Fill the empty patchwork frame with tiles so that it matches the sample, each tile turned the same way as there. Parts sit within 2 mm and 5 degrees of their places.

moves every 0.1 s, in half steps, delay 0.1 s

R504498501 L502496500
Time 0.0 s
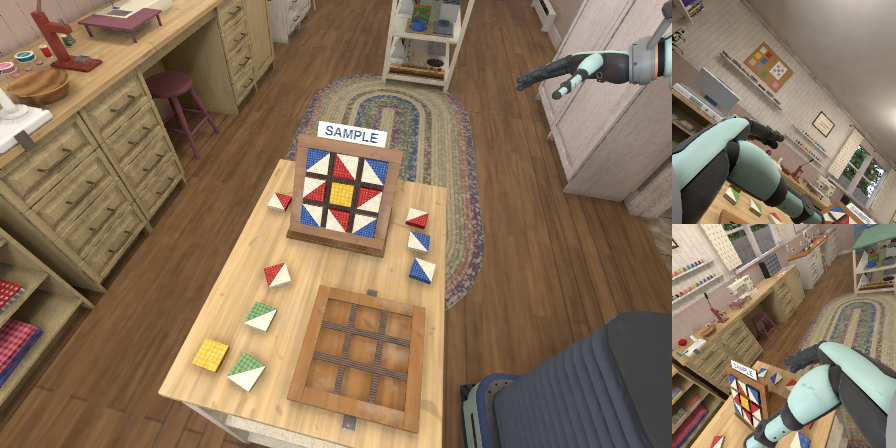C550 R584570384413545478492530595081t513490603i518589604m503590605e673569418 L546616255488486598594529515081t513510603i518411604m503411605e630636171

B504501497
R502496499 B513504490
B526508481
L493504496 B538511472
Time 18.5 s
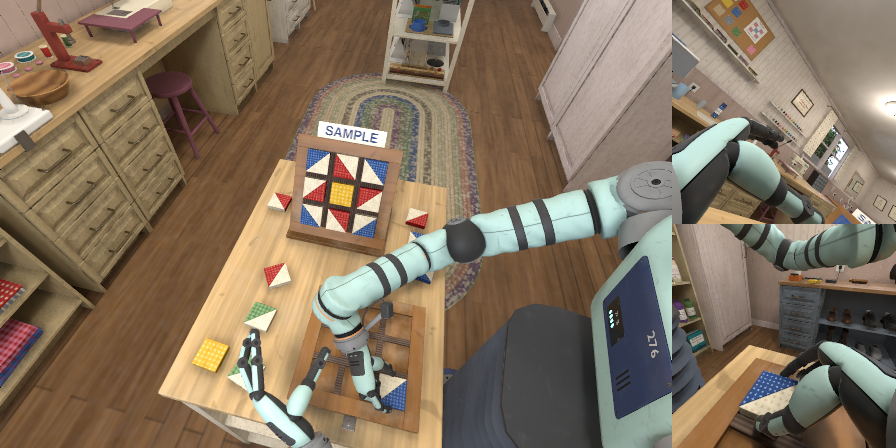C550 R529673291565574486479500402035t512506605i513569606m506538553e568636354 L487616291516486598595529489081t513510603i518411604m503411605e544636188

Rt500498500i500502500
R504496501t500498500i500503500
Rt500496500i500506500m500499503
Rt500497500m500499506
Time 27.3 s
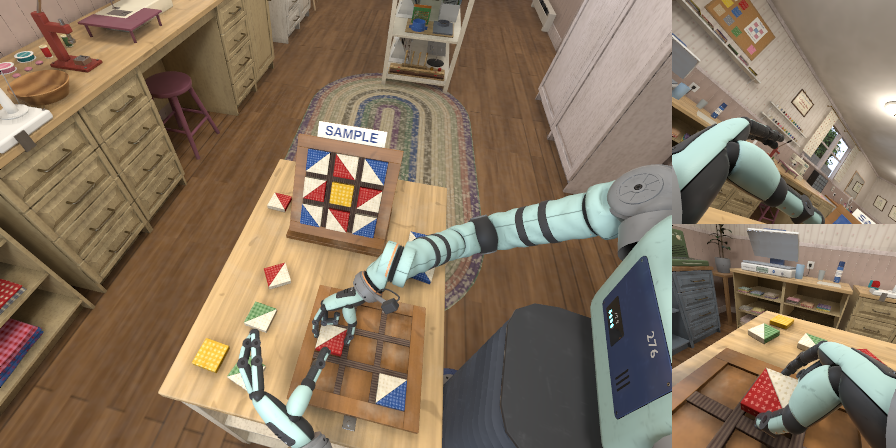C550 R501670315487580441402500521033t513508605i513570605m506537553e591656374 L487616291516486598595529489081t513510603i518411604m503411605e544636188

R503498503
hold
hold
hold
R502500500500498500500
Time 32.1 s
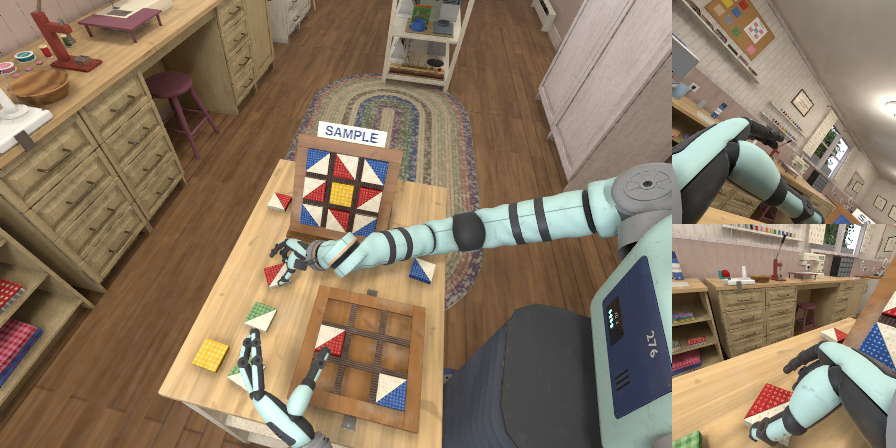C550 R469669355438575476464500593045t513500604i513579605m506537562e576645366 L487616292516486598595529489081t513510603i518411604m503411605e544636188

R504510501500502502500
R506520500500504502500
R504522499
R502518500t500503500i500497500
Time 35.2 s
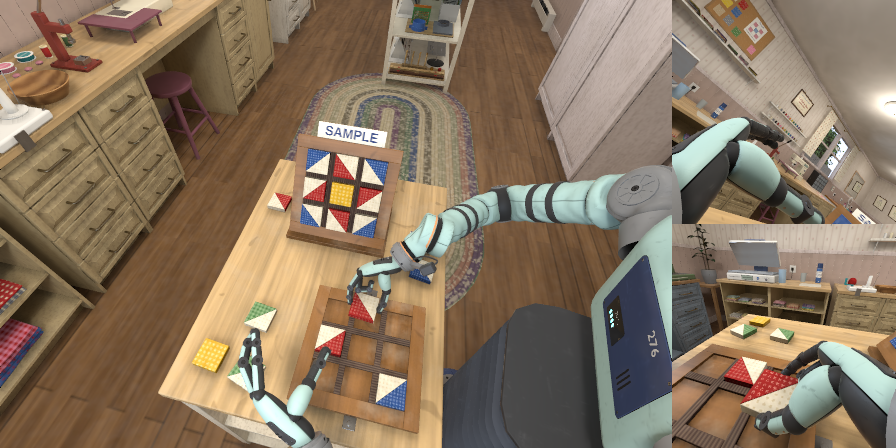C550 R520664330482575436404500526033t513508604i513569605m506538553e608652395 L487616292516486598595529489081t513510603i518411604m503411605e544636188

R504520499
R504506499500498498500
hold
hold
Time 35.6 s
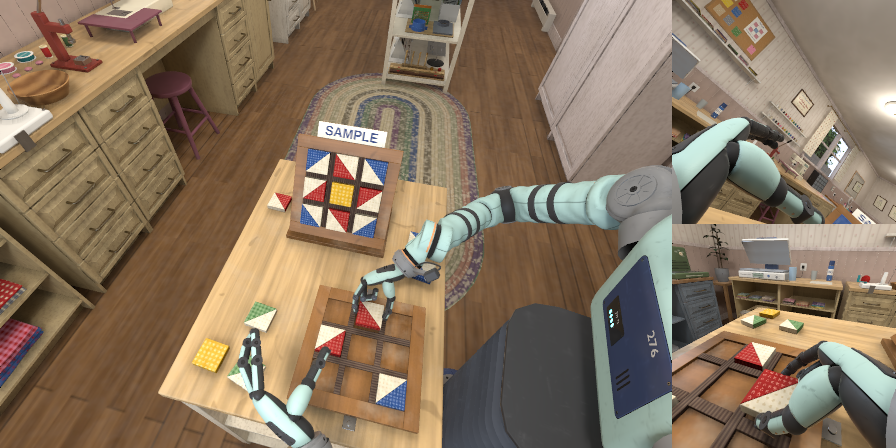C550 R522669329486574435402500522033t513508604i513569605m506538553e610653395 L487616292516486598595529489081t513510603i518411604m503411605e544636188

R500504500
R498510500
R500508500
R502504500
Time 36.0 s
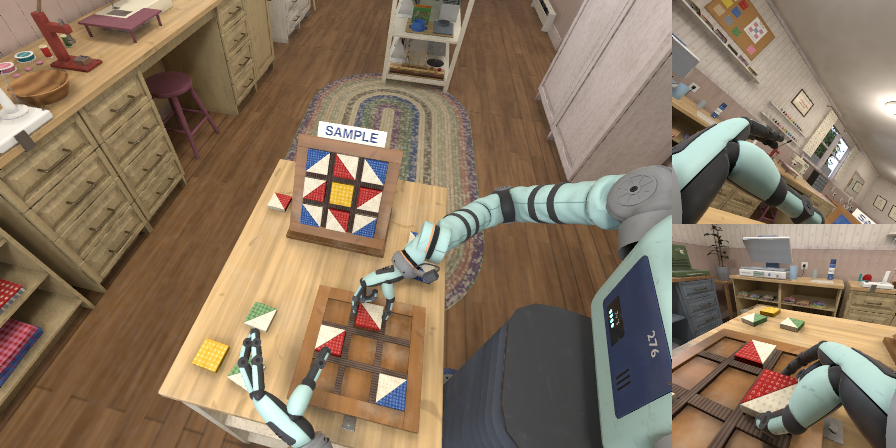C550 R522671329486575435402501521033t513508604i513569605m506538553e610653395 L487616292516486598595529489081t513510603i518411604m503411605e544636188

R501502502
R499500506
R496500507
R499500506
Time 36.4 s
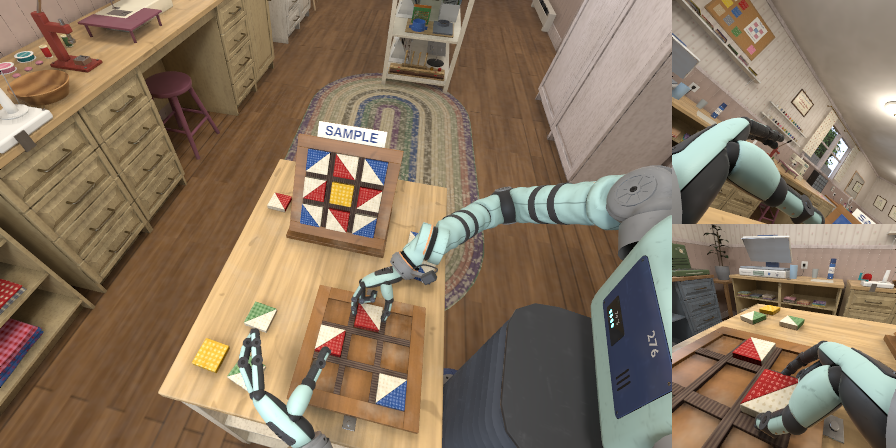C550 R521672329486575435402501521033t513508604i513569605m506538553e610653395 L487616292516486598595529489081t513510603i518411604m503411605e544636188

R501500502
R502500499
R504500499
hold
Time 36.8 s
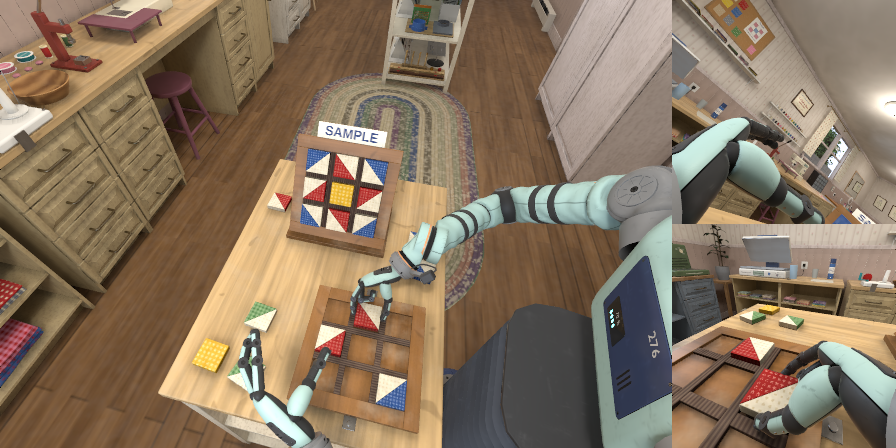C550 R521673329486575435402500521033t513508604i513569605m506538553e610653395 L487616291516486598595529489081t513510603i518411604m503411605e544636188

hold
hold
R502496500t500508500i500493500
Rt501500500i500499500
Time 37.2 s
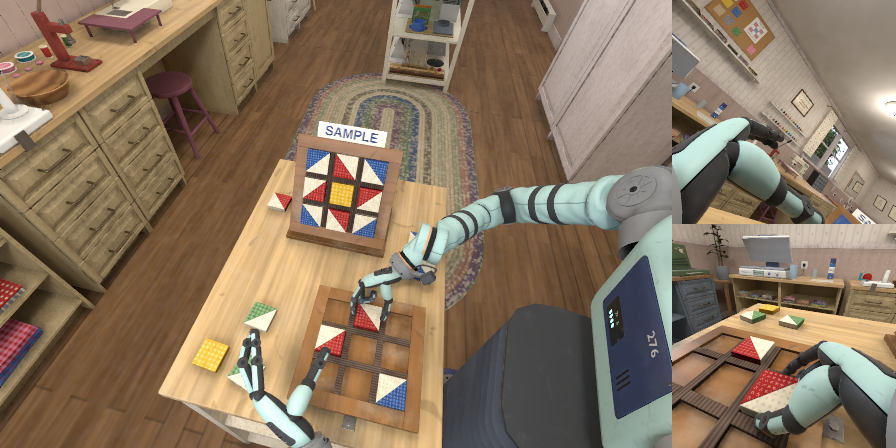C550 R521673329486575435402501521033t513508605i513569605m506538553e611653395 L487616291516486598595529489081t513510603i518411604m503411605e544636188

Rt500499500i500501500
R502496500t500498500i500501500
Rt500498500i500502500
Rt500498500i500503500
R502496500t500496500i500505500m500499503
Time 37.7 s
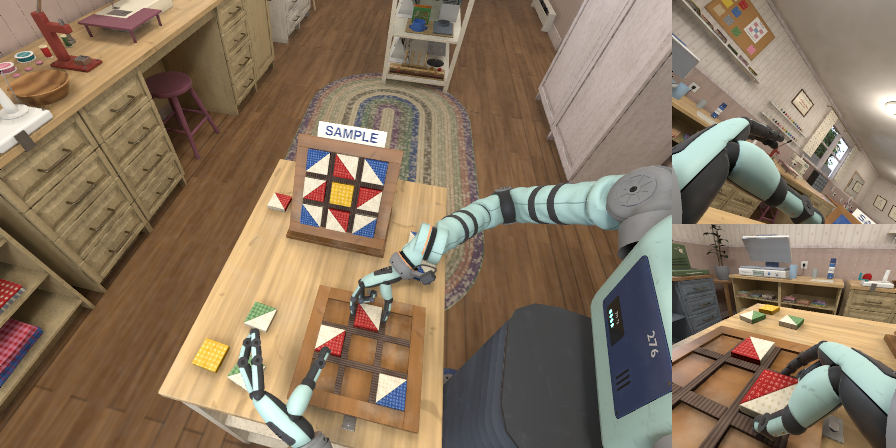C550 R521673329486575435402501522037t513505605i513572605m506538553e611653395 L487616292516486598595529489081t513510603i518411604m503411605e544636188

Rt499497500m500500505
R502494500m500500505
R502476500m500500505
R508458502m500500504
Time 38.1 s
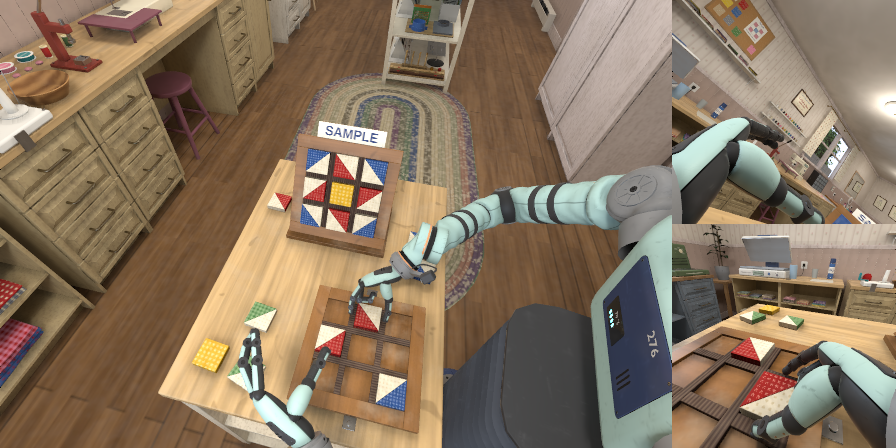C550 R521672329486574435402501522042t513502605i513576605m506537558e610653395 L487616292516486598595529489081t513510603i518411604m503411605e544636188

R527450515500502500500t500501500m500499504
R550452531500504500500i500501500
R571470546500504500500
R585488558500504500500t500499500
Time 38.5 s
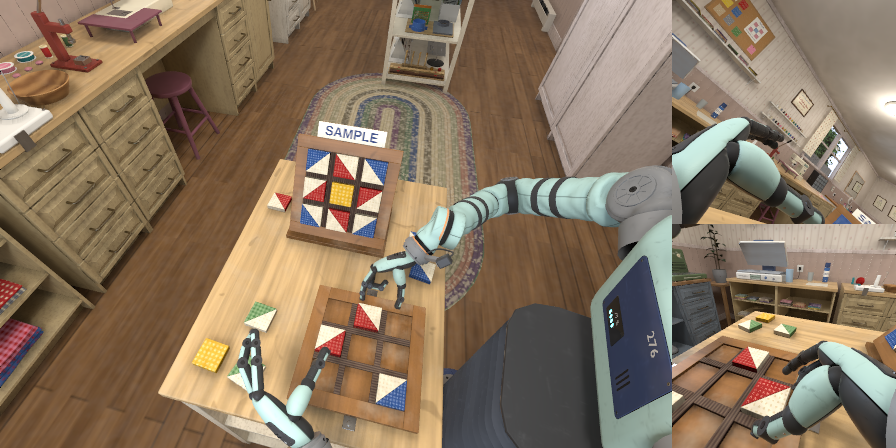C550 R528662334484574435403500524042t513502605i513576605m506536562e613650400 L487616291516486598595529489081t513510603i518411604m503411605e544636188

R589496563500506500500t500499500
R586500567500506500500
R580500575500506498500
R571500581500506498500i500501500
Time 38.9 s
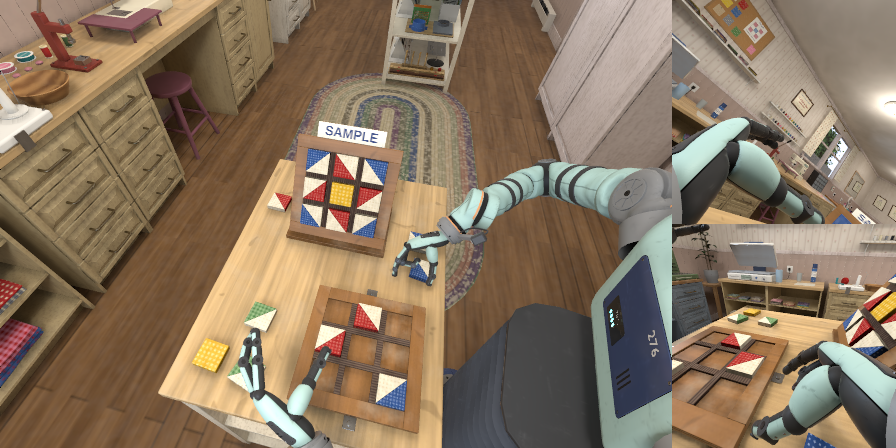C550 R547661349481575436404500529042t513501605i513577605m506536562e636642410 L487616292516486598595529489081t513510603i518411604m503411605e544636188

R558500591502506500500
R546500598502506500500
R530500602500506498500
R517500605500506498500t500499500
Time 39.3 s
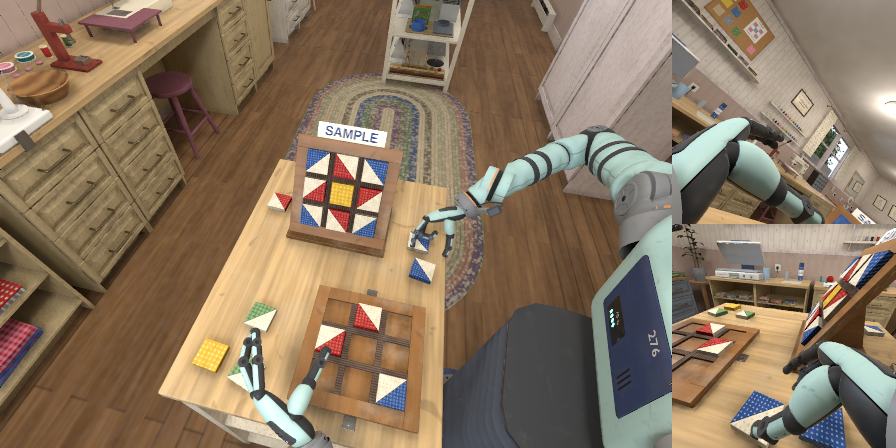C550 R559662369478575438406500533043t513501605i513578605m506536562e657622416 L487616292516486598595529489081t513510603i518411604m503411605e544636188

R505498606500506500500e495400513
R492498607502508500500i500501500e492444506
R478496606502508500500
R467496601502506500500
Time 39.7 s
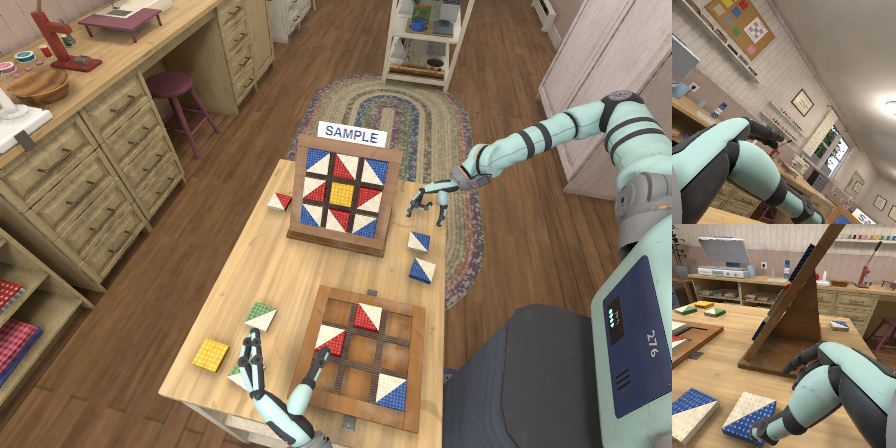C550 R558662393475576440407500538044t513500605i513578605m506536562e659601419 L487616292516486598595529489081t513510603i518411604m503411605e544636188

R458498595502506500500
R449498588502508500500
R442498585502508499500
R439500582502506499500t500499500
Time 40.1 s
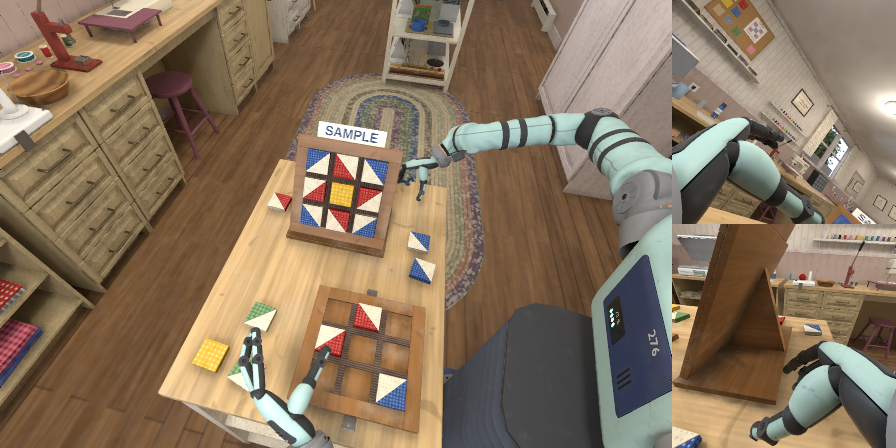C550 R548662415472576441409500542044t513500605i513578605m506536562e654613419 L487616292516486598595529489081t513510603i518411604m503411605e544636188

R442508574502506500500
R451518564502506500500
R470528538
R489534512
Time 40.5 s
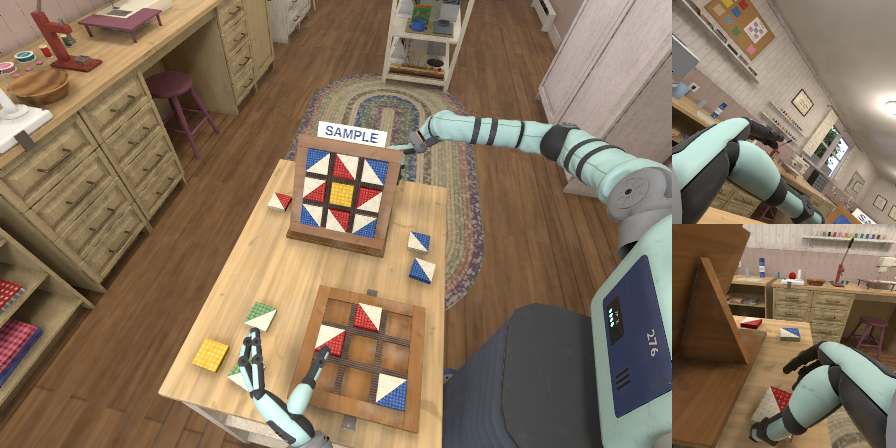C550 R536665431470576442411500546045t512499604i513578605m506536562e639622419 L487616292516486598595529489081t513510603i518411604m503411605e544636188

R498522500
hold
hold
R500498498
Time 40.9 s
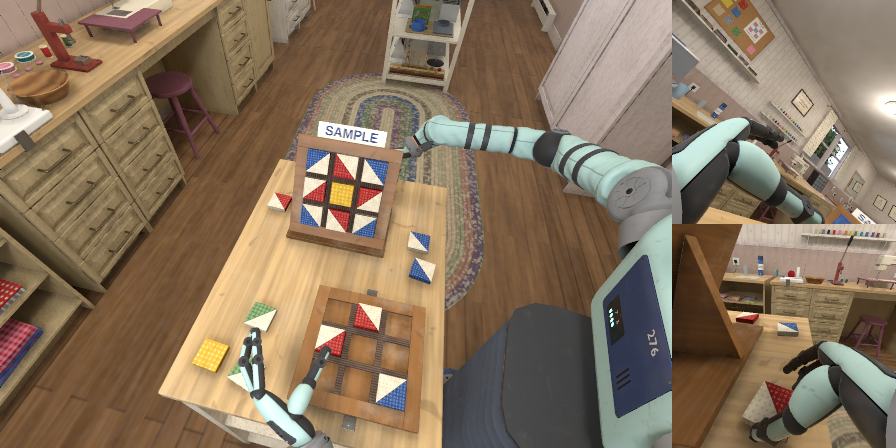C550 R535669432470576443411500546045t512499604i513578605m506536562e636626418 L487616292516486598595529489081t513510603i518411604m503411605e544636188

R500500498
R500510498500502500500
R501518496
R501520496
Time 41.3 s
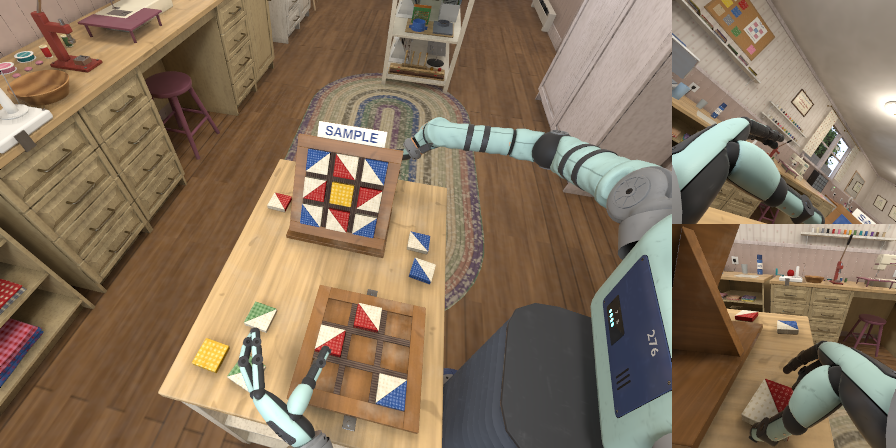C550 R535671432470576443412500547045t512499604i513578605m506536562e636627418 L487616292516486598595529489081t513510603i518411604m503411605e544636188

R500518498t500503500i500497500
R500512498t500508500i500492500
R500504498t500512500i500488500
R502500499t500511500i500488500
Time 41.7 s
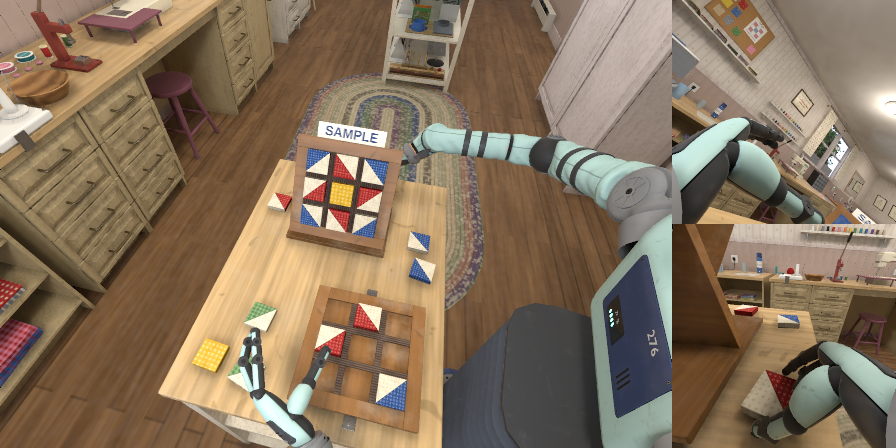C550 R535675432470576443412500547038t512504605i513573605m506536562e635630417 L487616292516486598595529489081t513510603i518411604m503411605e544636188

Rt500505500i500499500
Rt500502500i500496500m500500499
Rt501507500i501490499m500500498
Rt501512499i501485498m500500497
Rm500500497
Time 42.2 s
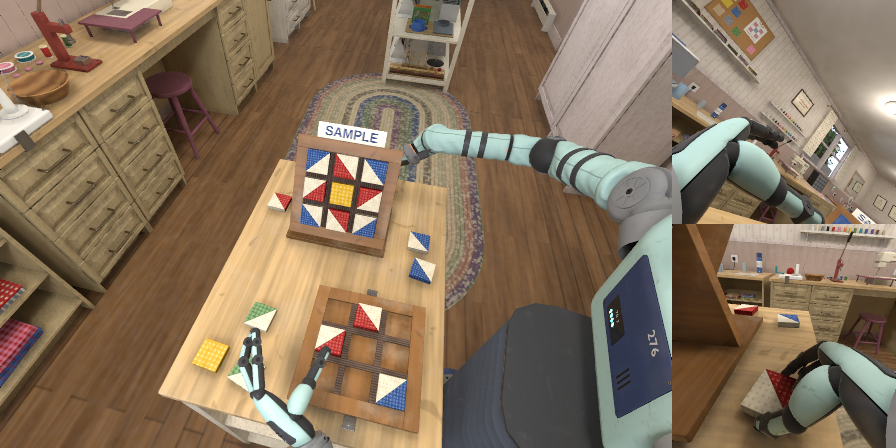C550 R535675432470576443412500547033t513507605i513569605m506536561e635630417 L487616292516486598595529489081t513510603i518411604m503411605e544636188

Rt500515499i501485499m500500497
Rm500500497
hold
Rm500500497
R501498496
hold
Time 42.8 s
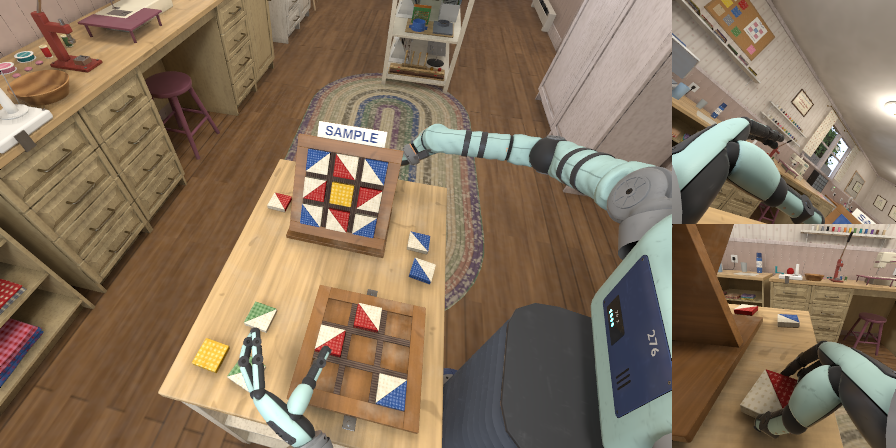C550 R535675432470576443412500547033t513507605i513568606m506536556e635630417 L487616292516486598595529489081t513510603i518411604m503411605e544636188

Rm500501498
hold
hold
R501476496
R501452496
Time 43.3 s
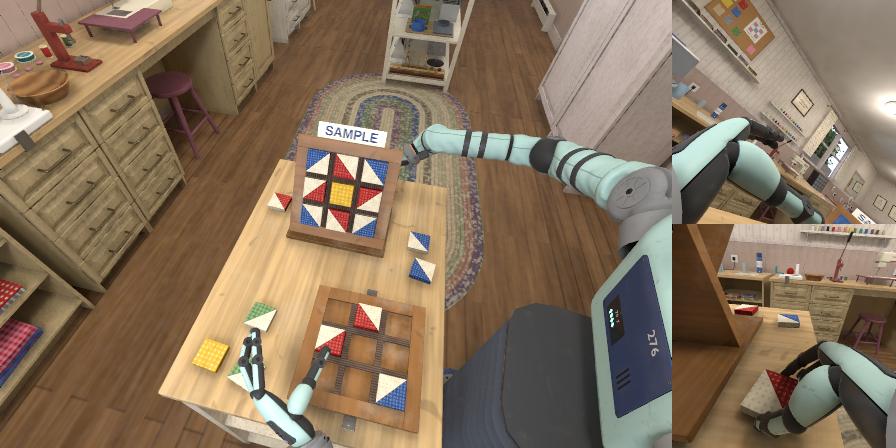C550 R535675431470576443412500547033t513507605i513568606m506537553e635630417 L487616292516486598595529489081t513510603i518411604m503411605e544636188

R500426498
R500408498500498500500
R502398499
R502392499500496500500
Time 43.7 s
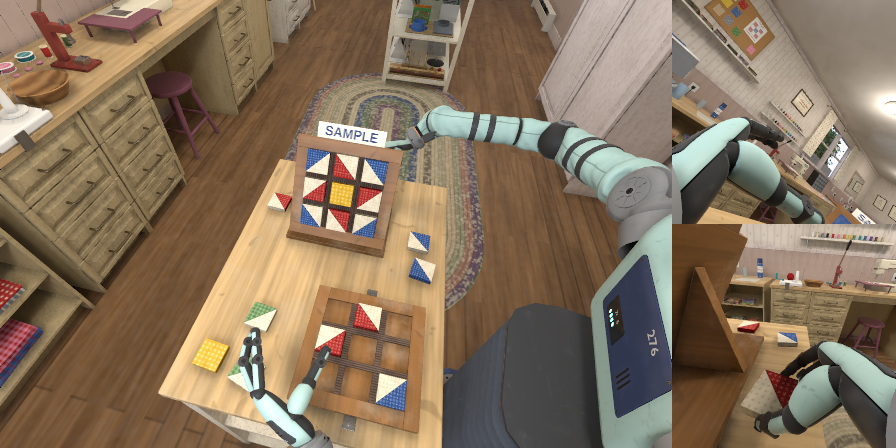C550 R535658431470577443411500546033t512507605i513568606m506537553e637621420 L487616292516486598595529489081t513510603i518411604m503411605e544636188

R500388498
R500388500498496500500
R500388498498496500500
R500388498500496502500e488446505
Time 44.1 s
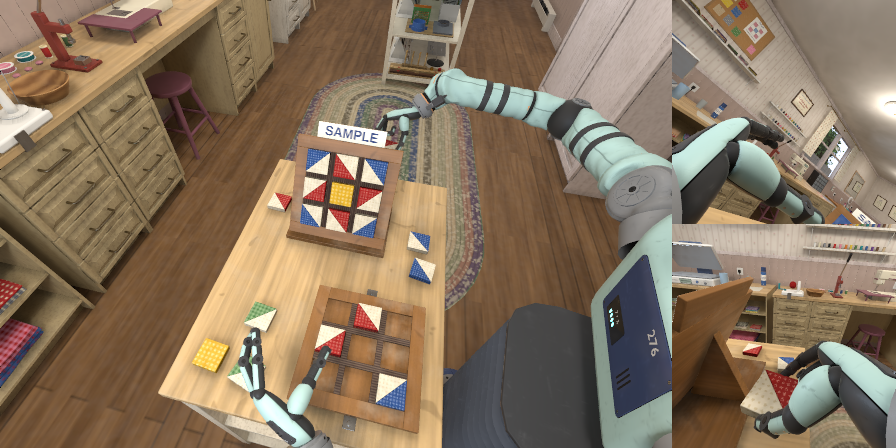C550 R534634431472576442410500544033t512507605i513568606m506537553e637609422 L487616292516486598595529489081t513510603i518411604m503411605e544636188

R502388499500496502500
R501388494500496500500
R501392478500496500500
R503404455500496500500
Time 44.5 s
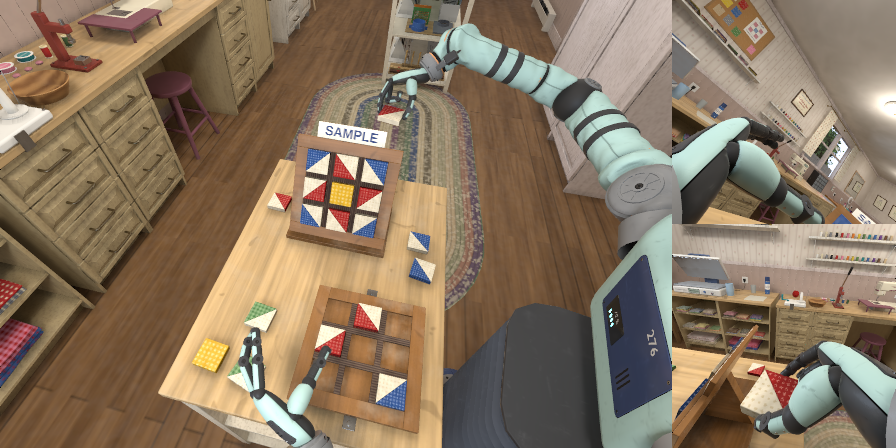C550 R534609430473576441409500541033t512507605i513568606m506537553e635597423 L487616292516486598595529489081t513510603i518411604m503411605e544636188

R503430429500496500500
R501458403500494500500
R502478393
R502492391498496501500
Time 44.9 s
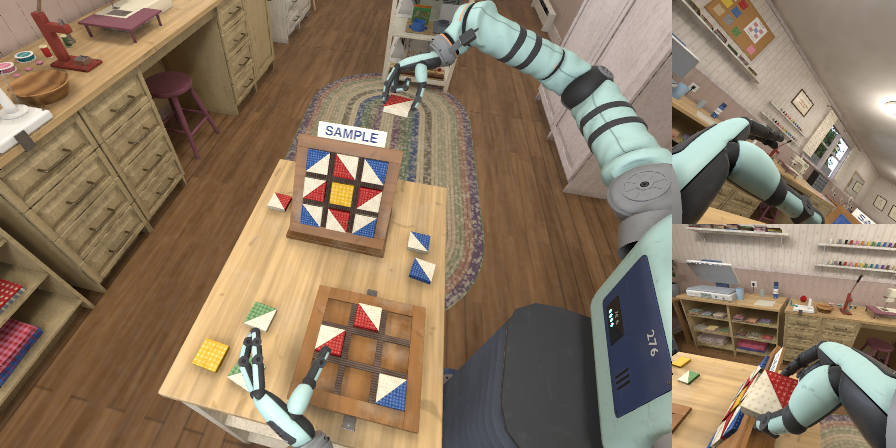C550 R534597413476577441408500538033t512507605i513568606m506537553e636590423 L487616292516486598595529489081t513510603i518411604m503411605e544636188

R503498389498496501500
R503498389500496500500
R503498389500496500500
R503498389498494501500
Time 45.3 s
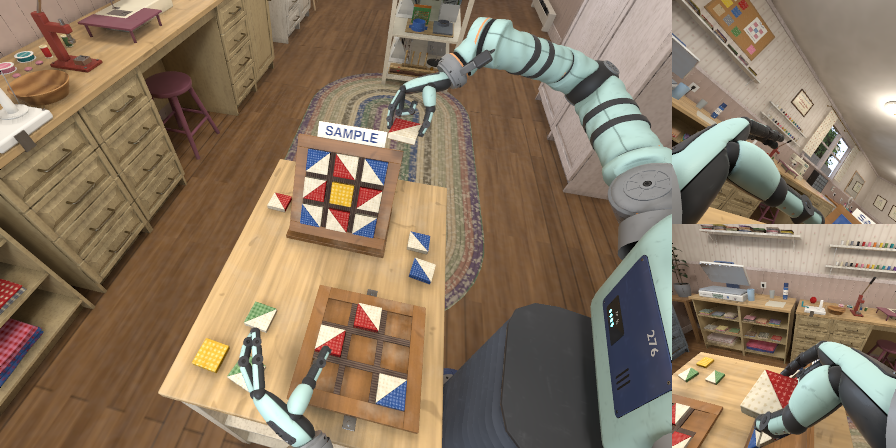C550 R535596389477577441407500537033t512507605i513568606m506537553e636587422 L487616292516486598595529489081t513510603i518411604m503411605e544636188

R503498389
R503498389500496500500
R503498389500496500500
R503498389498496501500
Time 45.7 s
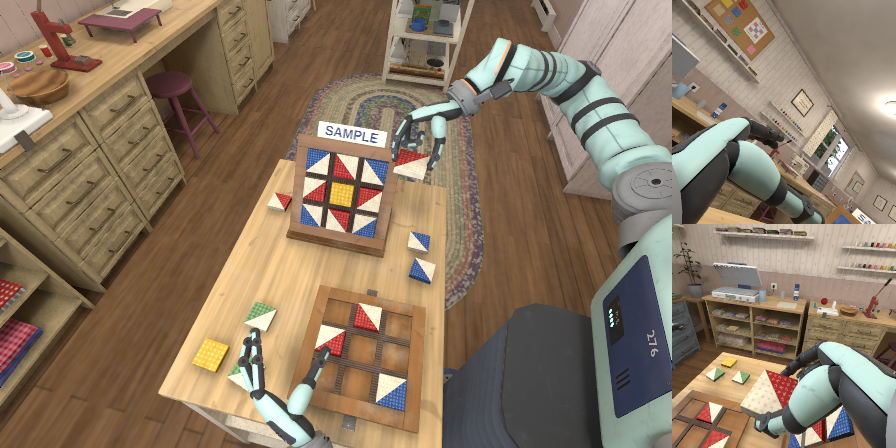C550 R535597364478577440406500534033t512507605i513568606m506537553e627587422 L487616292516486598595529489081t513510603i518411604m503411605e544636188

R503496389498496501500
R503496389500496500500
R502496391500496500500
R504498392500496500500
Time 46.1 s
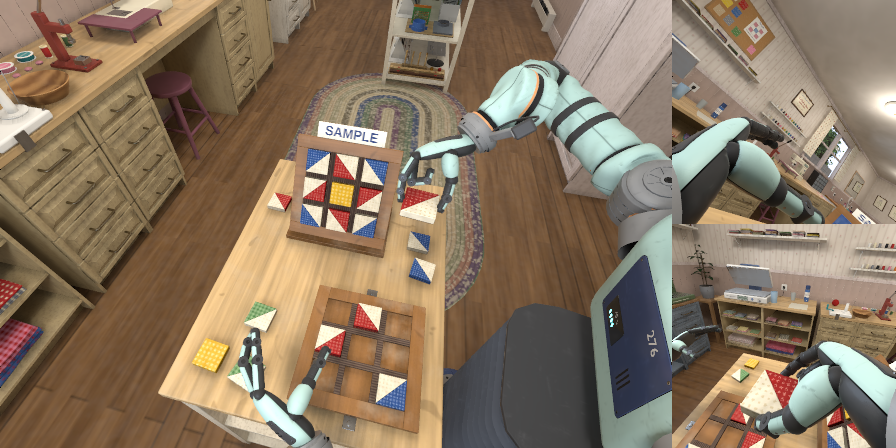C550 R534597340480577439405500531033t512507605i513568606m506537553e609586419 L487616292516486598595529489081t513510603i518411604m503411605e544636188

R504502392498496500500
R503512396498496501500
R504538410500496502500
R505564429500494500500e437544456
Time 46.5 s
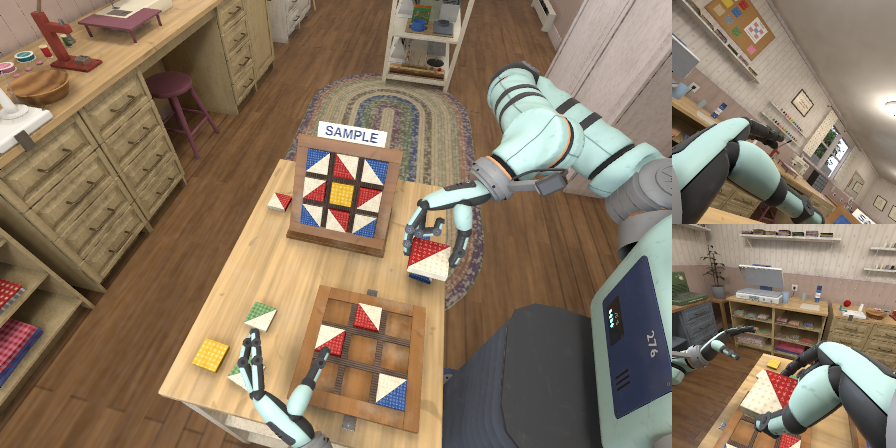C550 R534600316482577438404500528033t512507605i513568606m506537553e588583408 L487616292516486598595529489081t513510603i518411604m503411605e544636188

R504586458
R502600484498496500500
R503604497
R506606501500496502500
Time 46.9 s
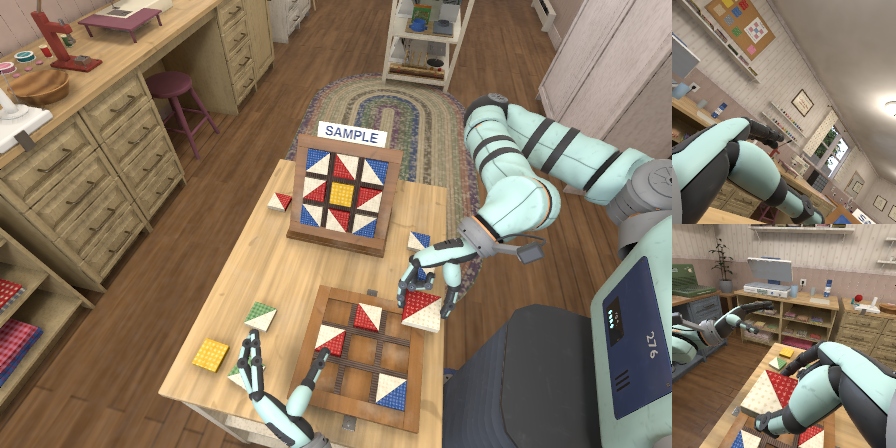C550 R534620308484576437403501525033t512507605i513568606m506537553e579596401 L487616291516486598595529489081t513510603i518411604m503411605e544636188

R506606501
R504606501500498500500
R502606500500496500500
R501602502
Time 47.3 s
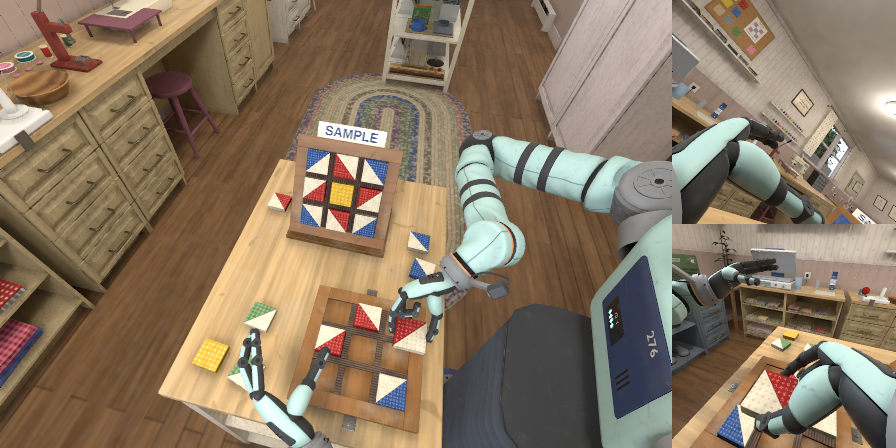C550 R535645308486576437403500522033t512507605i513568606m506537553e583617401 L487616291516486598595529489081t513510603i518411604m503411605e544636188

R503592503500498500500e532558496
R504582501e528546497
R502564500e522536493
R502544500e516526496
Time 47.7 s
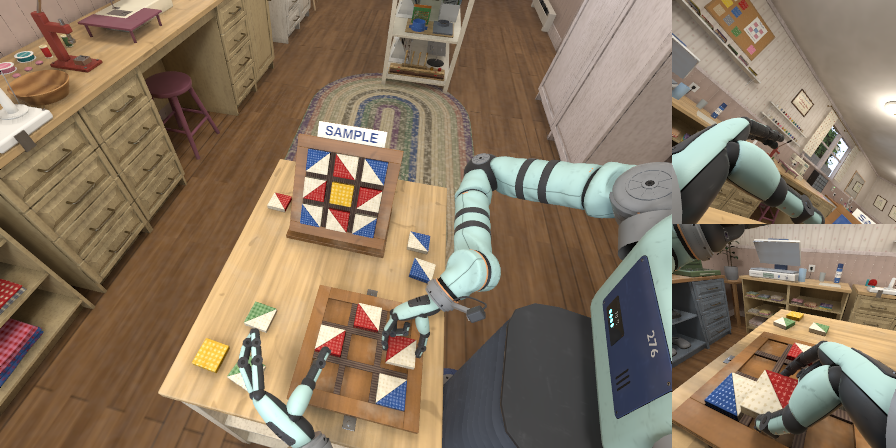C550 R535665308487576437402500521033t512507605i513568606m506537553e590632400 L487616292516486598595529489081t513510603i518411604m503411605e544636188

R502522500
hold
hold
hold
hold
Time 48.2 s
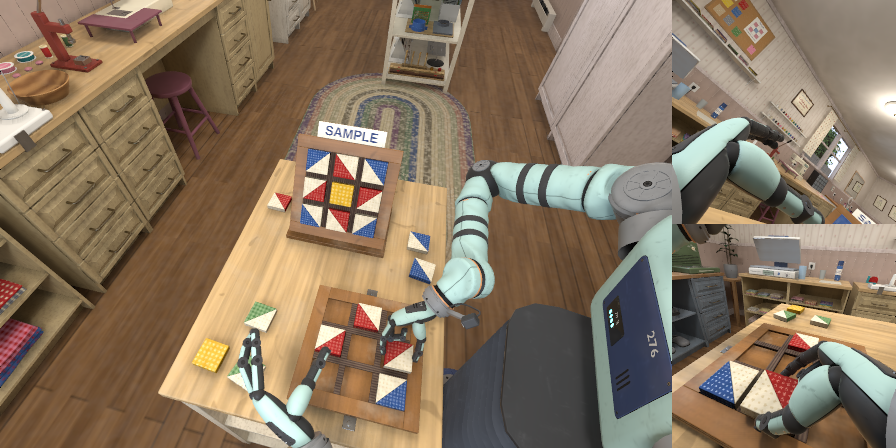C550 R535670308487576437402500521033t512507605i513568606m506537553e592636399 L487616292516486598595529489081t513510603i518411604m503411605e544636188

hold
R503496503
hold
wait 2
R500502502
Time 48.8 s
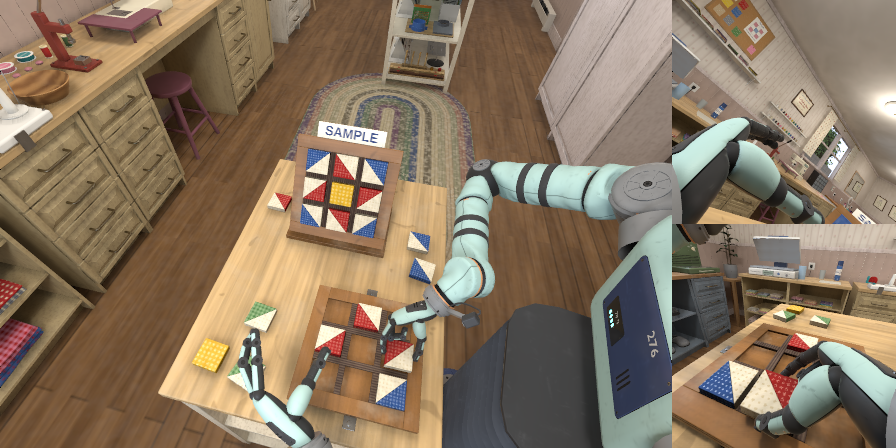C550 R535670308487576437402500521033t512507605i513568606m506537553e592636400 L487616292516486598595529489081t513510603i518411604m503411605e544636188

R497508503
R498508501
R500506502
R501502504
